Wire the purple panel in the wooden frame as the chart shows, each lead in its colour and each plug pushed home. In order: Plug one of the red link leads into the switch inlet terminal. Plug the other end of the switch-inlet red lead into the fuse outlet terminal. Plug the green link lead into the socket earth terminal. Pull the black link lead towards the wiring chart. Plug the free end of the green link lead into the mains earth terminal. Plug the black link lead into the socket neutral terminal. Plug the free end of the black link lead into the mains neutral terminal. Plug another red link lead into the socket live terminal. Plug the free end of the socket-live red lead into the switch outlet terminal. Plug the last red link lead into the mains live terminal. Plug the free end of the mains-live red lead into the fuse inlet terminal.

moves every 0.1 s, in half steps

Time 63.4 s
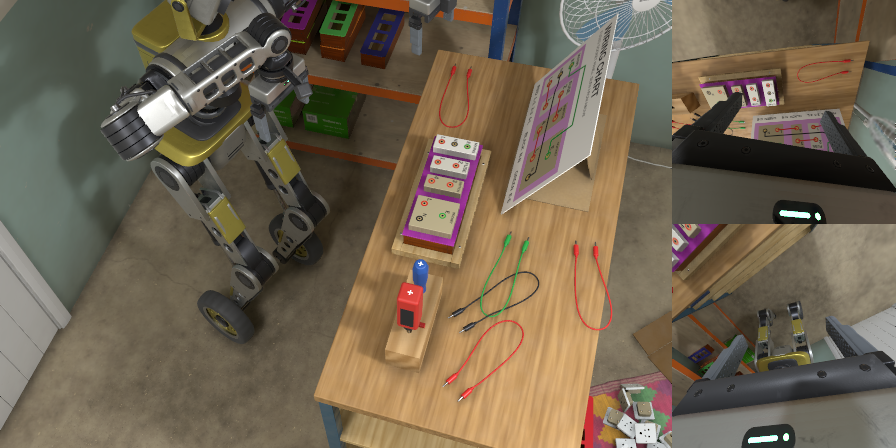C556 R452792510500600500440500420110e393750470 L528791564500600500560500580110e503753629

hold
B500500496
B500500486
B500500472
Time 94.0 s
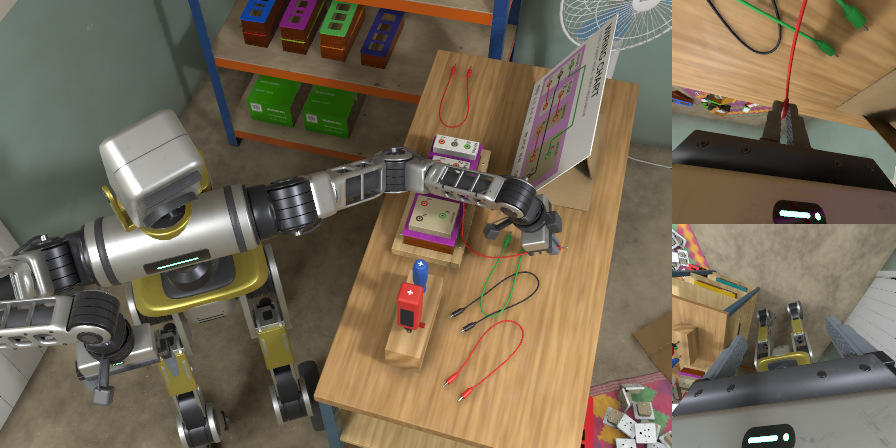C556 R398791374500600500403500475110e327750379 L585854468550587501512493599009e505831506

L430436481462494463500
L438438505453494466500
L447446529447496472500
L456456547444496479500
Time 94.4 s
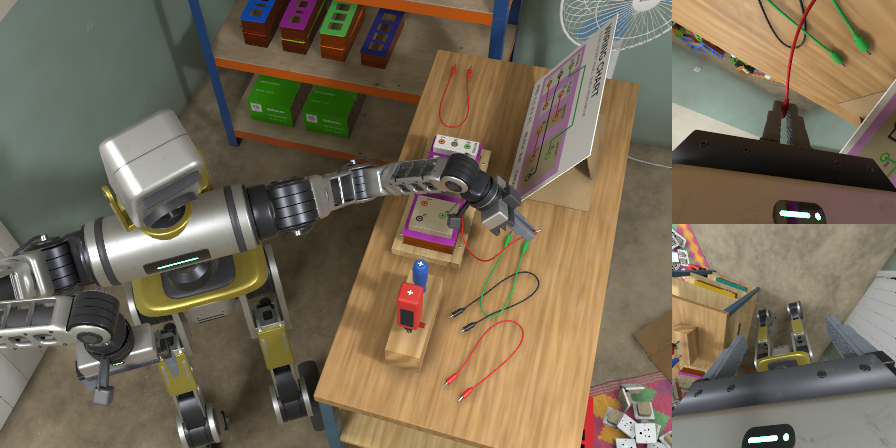C556 R398791374500600500403500475110e327750379 L572841471569568475509525596009e484845510

L464462560439498488500
L467466567439498496500
L468468568439498503500
L472470566439500510500
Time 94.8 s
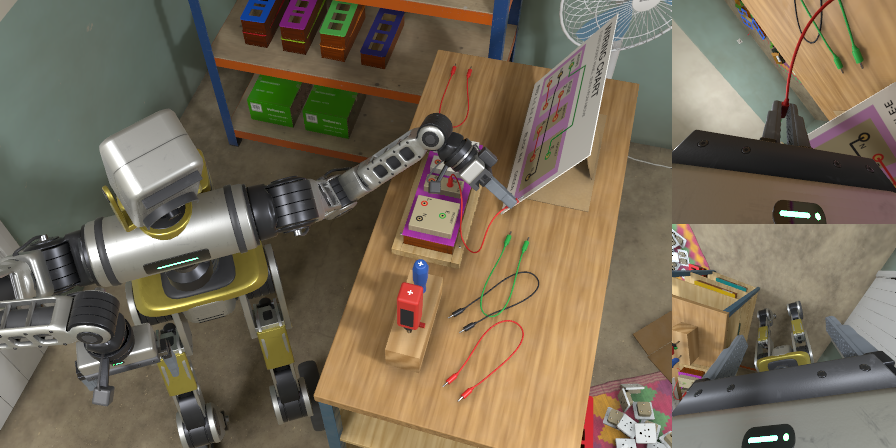C556 R398791374500600500403500475110e327750379 L565834484571552452509561579009e471853507

L475476563440500518500
L475480559444498524500
L476486554446494528500
L477492550447492533500
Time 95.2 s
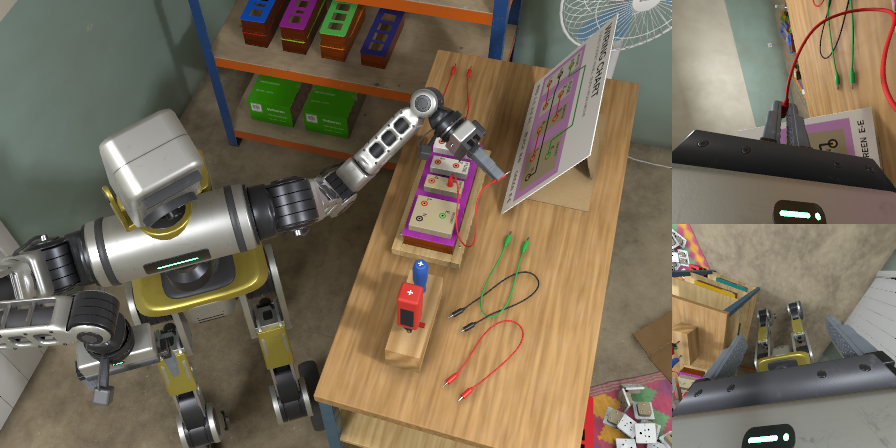C556 R398791374500600500403500475110e327750379 L559830498564536432491591540009e471852508

L477498545450488535500
L478502541453484538500
L478506538455482539500
L479508536456480537500
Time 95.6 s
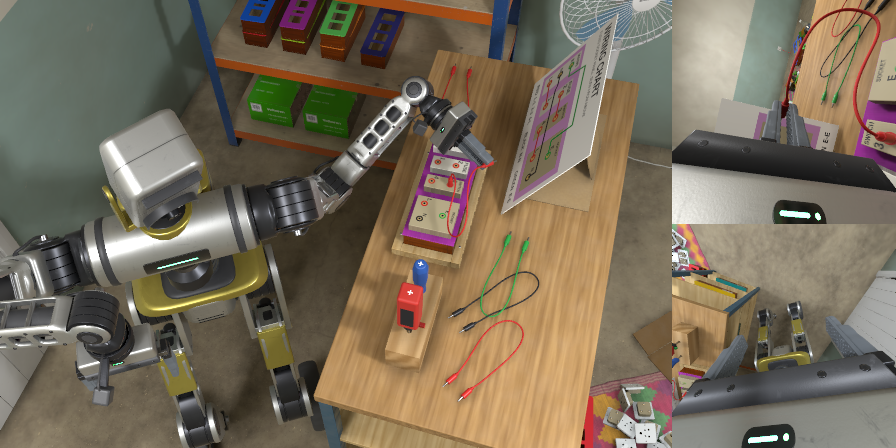C556 R398791374500600500403500475110e327750379 L554830507563529428462592504009e469851510

L481510533457476536500
L481508530457472536500
L481506530456470535500
L482504532455470532500
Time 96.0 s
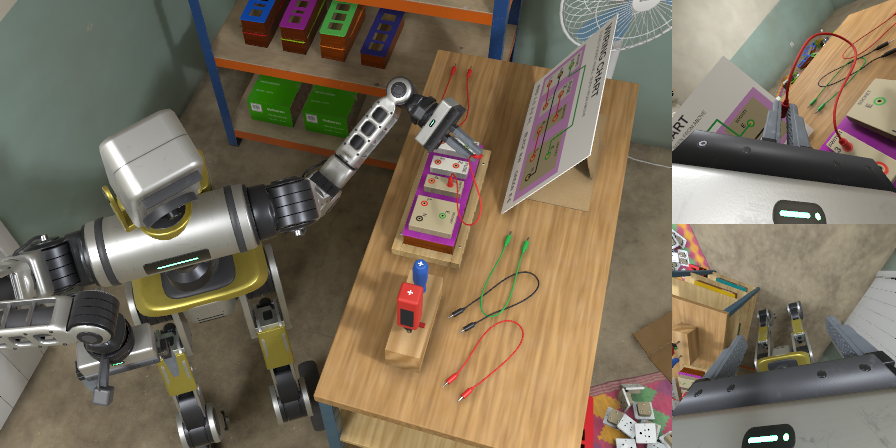C556 R398791374500600500403500475110e327750379 L549832514571523434443574465009e463853509

L483502530456468530500
L482502529456466530500
L482498529456464527500
L483496530455464525500
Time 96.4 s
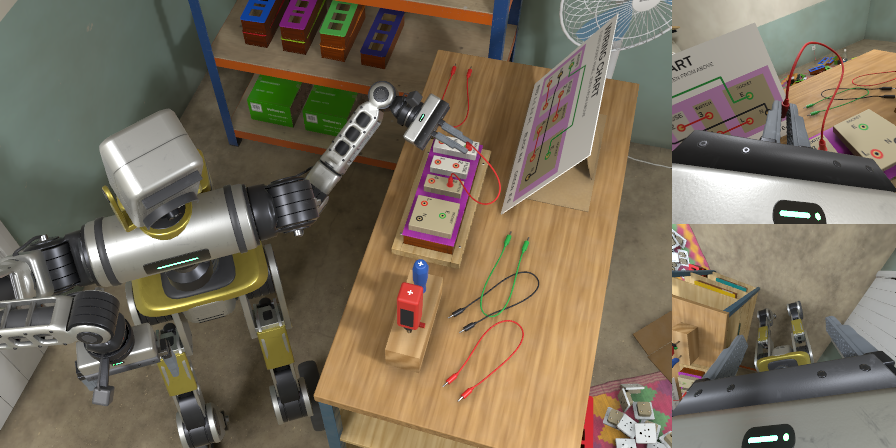C556 R398791374500600500403500475110e327750379 L546832521582520447444544430009e455856507

L485496531455464522500
L486496529455464522500
L487506525460466518500
L488520521468472514500e481516472
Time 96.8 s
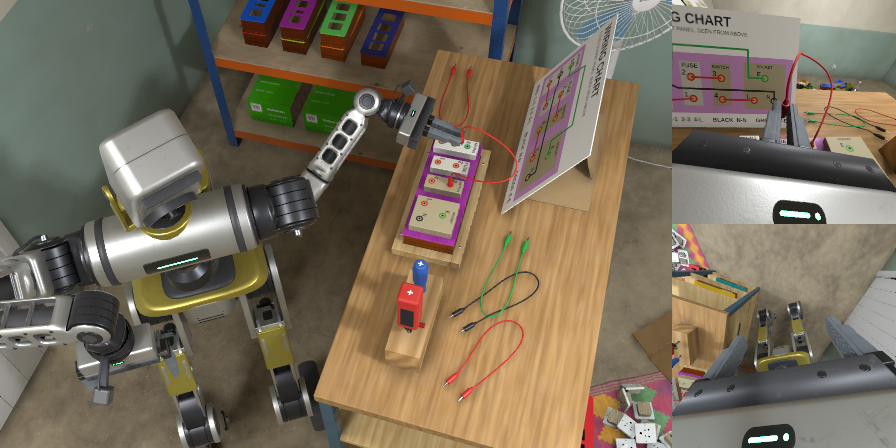C556 R398791374500600500403500475110e327750379 L543832526591518462459514410009e449858503

L491538516476480510500e488518469
L495554511485488507500e491518469
L497560505493494503500
L499556502
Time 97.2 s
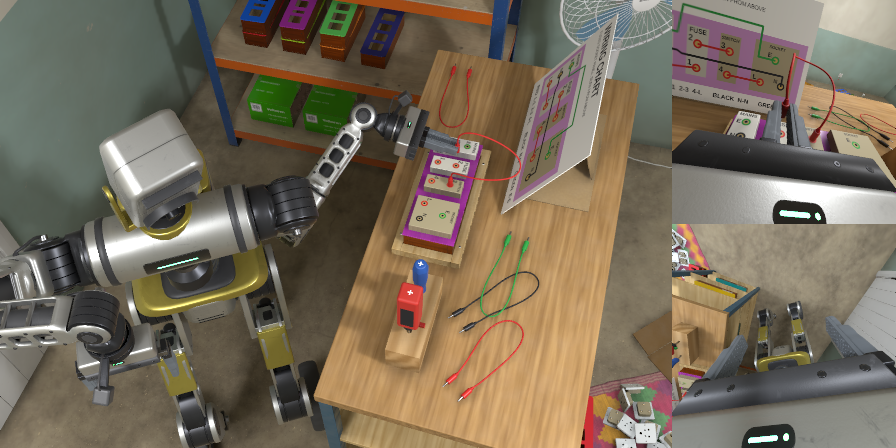C556 R398792374500600500403500475110e327750379 L541844529593518469469500405009e446862496

L500538500
L500516500
hold
hold
